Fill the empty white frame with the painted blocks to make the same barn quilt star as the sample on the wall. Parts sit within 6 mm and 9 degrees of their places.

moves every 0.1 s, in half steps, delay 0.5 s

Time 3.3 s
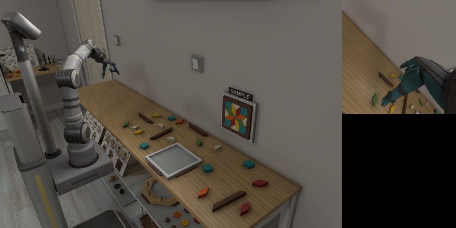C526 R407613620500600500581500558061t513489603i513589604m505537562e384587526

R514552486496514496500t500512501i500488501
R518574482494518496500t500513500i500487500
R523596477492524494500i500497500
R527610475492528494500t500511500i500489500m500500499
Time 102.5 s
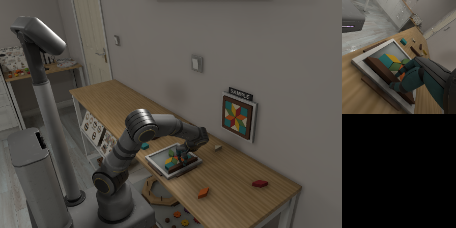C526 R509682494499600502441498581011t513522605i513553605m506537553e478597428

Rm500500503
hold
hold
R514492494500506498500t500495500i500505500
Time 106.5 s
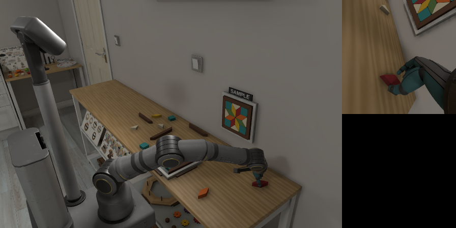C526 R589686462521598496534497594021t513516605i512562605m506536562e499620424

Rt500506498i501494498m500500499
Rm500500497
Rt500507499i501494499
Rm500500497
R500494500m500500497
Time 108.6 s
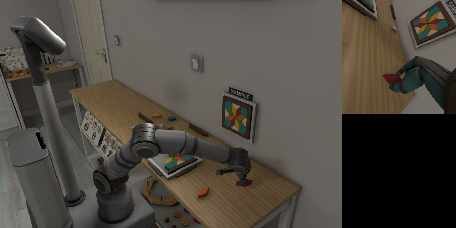C526 R567675449522598497527497596013t513521605i513557605m506536556e482603416

R447500471502494502500
R466500481
hold
hold
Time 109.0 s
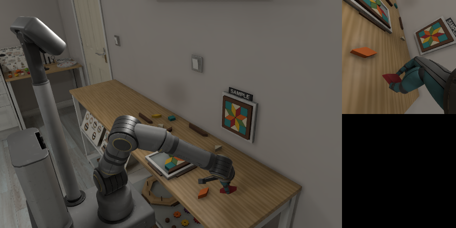C526 R549675439522598499520497598013t513521605i513557605m506536556e468596414

hold
hold
hold
B500505500
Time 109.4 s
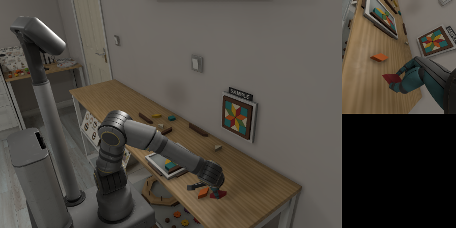C526 R540675434521598500517496598013t513521605i513557605m506536556e461592416

B500515500
B500527500
B500538500
B500547500
B500555500
B500562500
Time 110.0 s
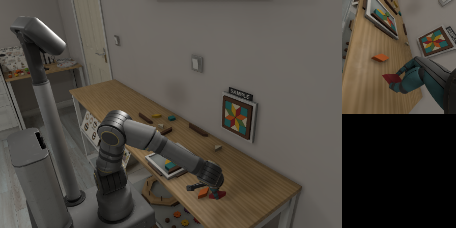C526 R540675434521598500517496598013t513521605i513557605m506536556e461592417

B500568500
B500571501
B500573501
B500572500
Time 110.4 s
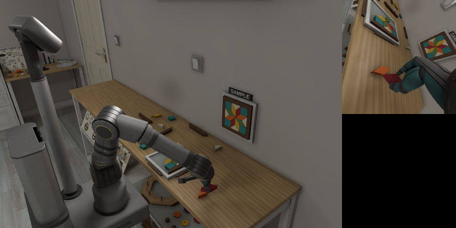C526 R532675445521598500517496598013t513521605i513557605m506536556e452592428

B500570500
B500565500
B500559500
B500552500
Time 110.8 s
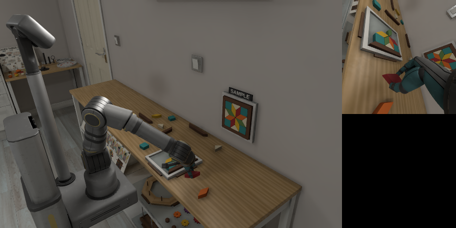C526 R516675467521598500517496599013t513521605i513557605m506536556e437592449

B500543500
B500532500
B500521500
B500510500
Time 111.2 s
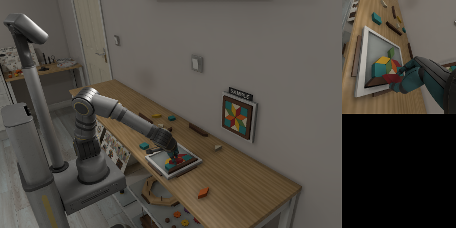C526 R500675490521598500517496599013t513521605i513557605m506536556e421592472

hold
hold
hold
hold
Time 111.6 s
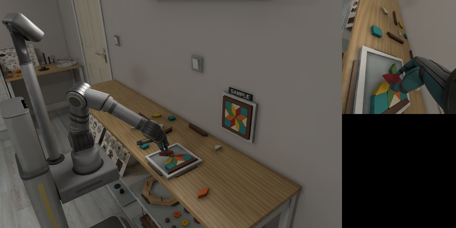C526 R489675505521598500517496599013t513521605i513557605m506536556e410592487

R500504502
R498508502
R498516504
R498522504
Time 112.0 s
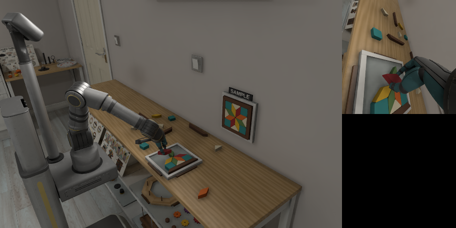C526 R488675507521598500517496599013t513521605i513557605m506536556e408592489

R498524502
R498520502
R500514500
hold
hold
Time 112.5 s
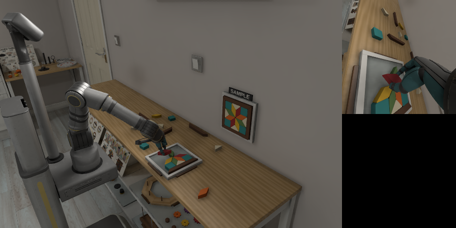C526 R487676507521598500517496599013t513521605i513557605m506536556e409592489

hold
hold
hold
hold
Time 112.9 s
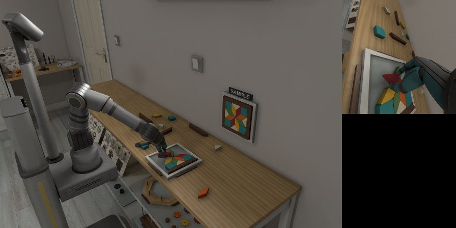C526 R487679507521598500517496599013t513521605i513557605m506536556e410593487

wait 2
R502512500496500500500
R502522502494498500500
R502530502
R502526502
R506520500
R508514500
hold
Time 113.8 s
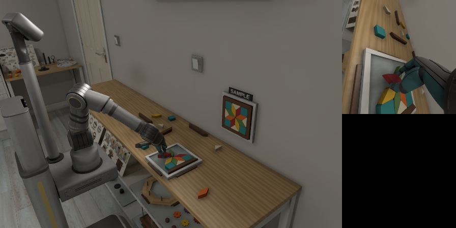C526 R487680507521598500517497599013t513521605i513557605m506536556e410593487

hold
hold
hold
R502500500t500503499i501497499
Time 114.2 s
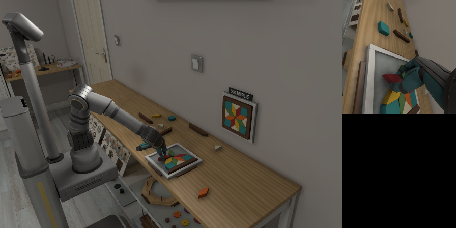C526 R488685507521598498516499599013t513521605i513557605m506536556e412595485

Rt501500500i500499500
Rt500499500i500501500
R500498500t500498500i500502500
R500490500t500498500i500502500
R500480500t500497500i500503500
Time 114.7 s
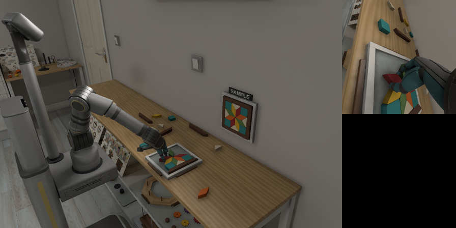C526 R488686507521598498516499599013t513521605i513557605m506536556e413595485

R500470506t500492500i500508500m500500503
R500464514t500491500i500509500m500500504
R499462532500498502500m499500505
R497464554m499500504
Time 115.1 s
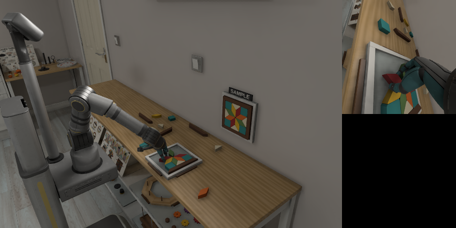C526 R488686507521598498516499599016t513519605i513559605m506536556e413595484

R494474582502496504500
R491488606502494506500
R489496624502494506500
R489500634502492506500m500500501
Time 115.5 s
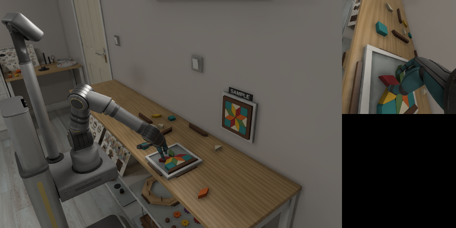C526 R488682508521598498516499599025t513513605i513565605m506536558e411594487

R483498640502494506500
R479500640502492506500
R475500639502492506500
R477500639502492506500
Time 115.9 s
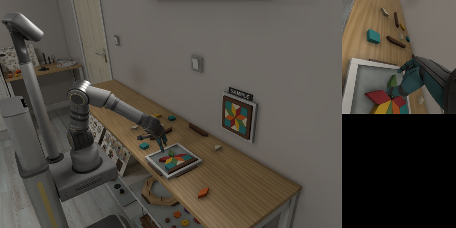C526 R487677519519598499514499599030t513509605i513569605m505536562e410592492

R477498639502494506500
R477498639502494506500
R477500639502494506500
R479500640502492506500
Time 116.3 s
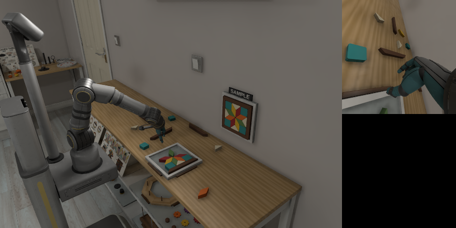C526 R484677542515599500510499599031t513509605i513569605m505536562e412591497

R481500640502492506500
R483500640502492506500
R483500640502492506500
R483500640502494506500
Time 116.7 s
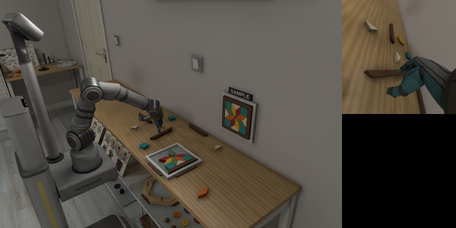C526 R480677565512599501506499600031t513509605i513569605m505536563e417593502

R481500638502494506500
R481500638502494506500
R483500630502494506500
R485502618502494506500
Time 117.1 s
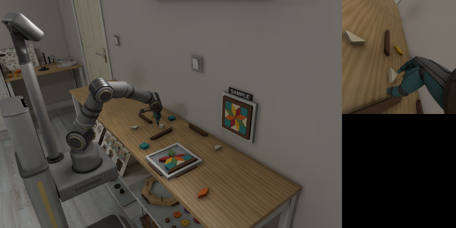C526 R476677588508600501502498600031t513509605i513569605m505536563e425597511

R490508590
R493516562502496502500
R497520534
R500520514
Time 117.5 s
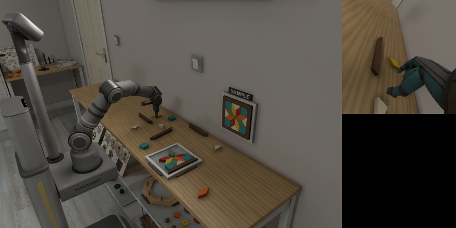C526 R472677612504600502498498600031t513509605i513569605m505536563e432604524

R502514504
hold
hold
R500500498
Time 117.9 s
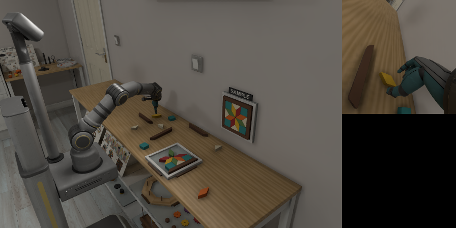C526 R469678629500600502495498600031t513509605i513569605m505536563e434613537

hold
hold
hold
hold
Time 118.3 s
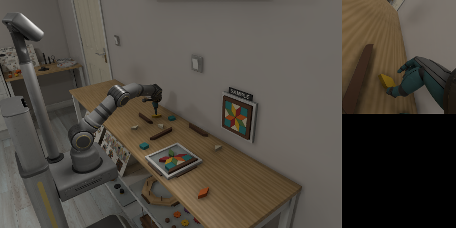C526 R469681631500600503494497600031t513509605i513569605m505536563e435615539

R500512498t500503500i500497500
R500524496502500502500t500505500i500495500
R500534496i500495500
R502532496t500504500i500495500
R502524498t500504500i500495500
R502514500t500504500i500495500
R500506500t499504500i500495500
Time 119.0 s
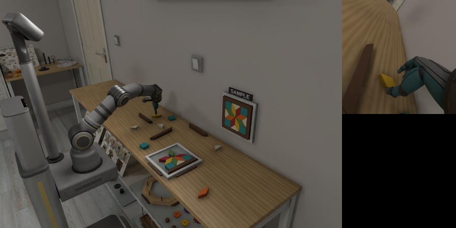C526 R469681631501600503494497600030t513510605i513568605m505536563e435615538

Rt499505500i500495500
R500500498t500505500i500495500
Rt500505500i500495500
Rt500502499i500497499
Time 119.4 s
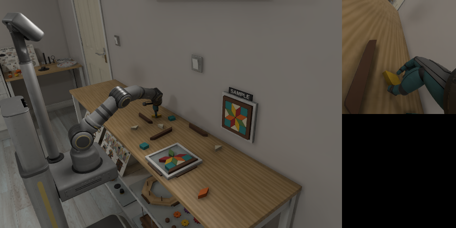C526 R469687630500600504494496600022t513515605i513562605m505536563e437617538

Rt501506498i501493498m500500498
Rm500500497
Rt500508499
R500494500i500493499m500500497
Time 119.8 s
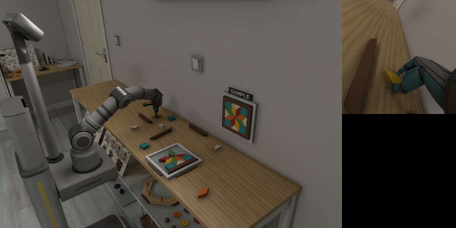C526 R469688631500600504494496600015t513520605i513557606m505536563e437617538

R500486500t500507499
R502476496500502500500m500500497
R504466490500506500500
R509460476500514500500
R513458458500524500500m500501498
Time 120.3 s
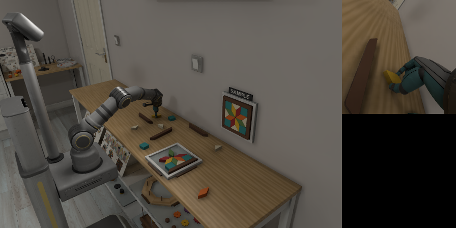C526 R469688631500600504494496600014t513520604i513556605m505536560e437617538

R522460432500538500500
R528466405500552500500
R535476383500564500500
R539488369498572500500
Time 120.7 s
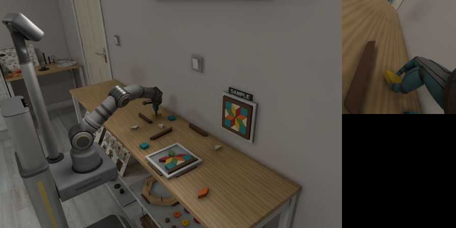C526 R470684630500600504496496600014t513520605i512556606m505536557e436616538

R541494363498576500500
R543498361498578500500
R545498361500578500500
R547498363500578500500
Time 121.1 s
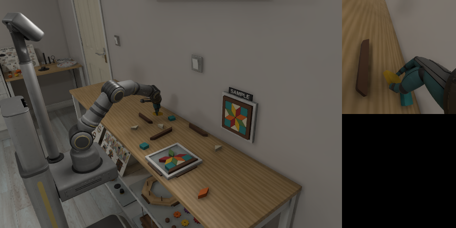C526 R473678619501600504518496598014t513520605i512556606m505537555e431606531

R549498363498578500500
R551498365498578500500
R551500365498578500500
R555500365498578500500
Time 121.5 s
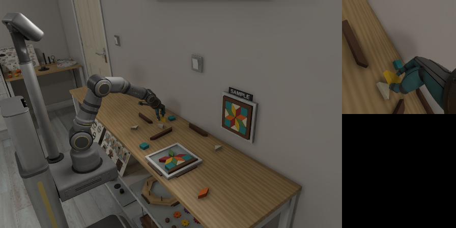C526 R480677596502600503558496581014t513520605i512556606m505537555e419595523

R555498365498580500500
R551498363498580500500
R545498359498580500500
R539498357496578498500
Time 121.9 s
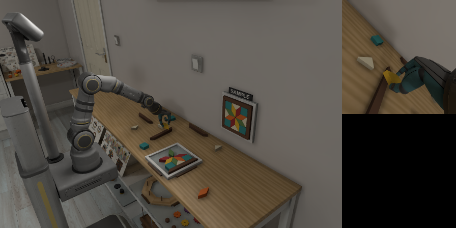C526 R488677573503600502588496548014t513520605i512556606m505537555e409591521

R535498361496576498500
R533498371496572498500
R527500391498560500500
R520506416498546500500
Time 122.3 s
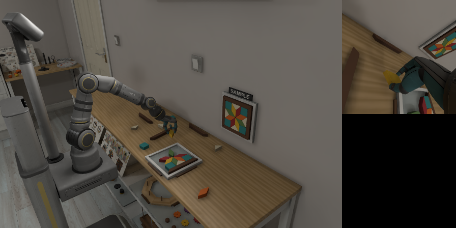C526 R497677551503600501600497504014t513520605i512556606m505537555e406591523

R511510446498528500500
R505514472
R502514490
hold
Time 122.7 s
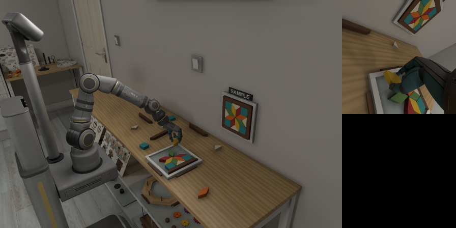C526 R503677528503600500593497462014t513520605i512556606m505537555e408592525

R502506500
hold
hold
Rt499507499
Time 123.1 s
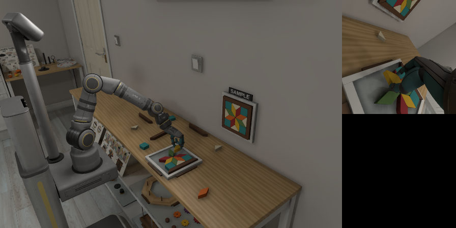C526 R504678519503600499585497447014t513520605i512556606m505537555e411594528

hold
hold
hold
hold
R500502502
